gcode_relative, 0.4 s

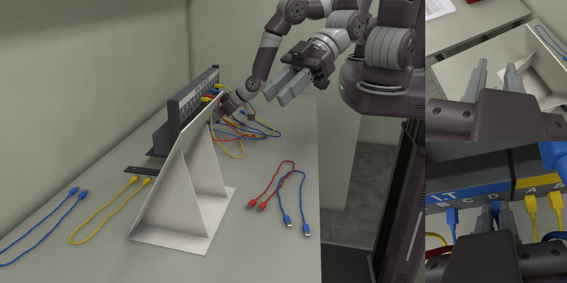R 594 -18 89, 73 -1 -68, 0 -100 1, 14. L 316 527 365, 55 64 -53, 76 -65 0, 29. Base. Camera 268 1191 563, 24 -88 -41, -97 -26 -1

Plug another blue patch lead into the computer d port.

T1 G91 G1 X-4.8 Y-0.6 Z0.3 A0.0 B0.0 C0.0 S0.0
T2 G91 G1 X0.4 Y-0.1 Z-0.1
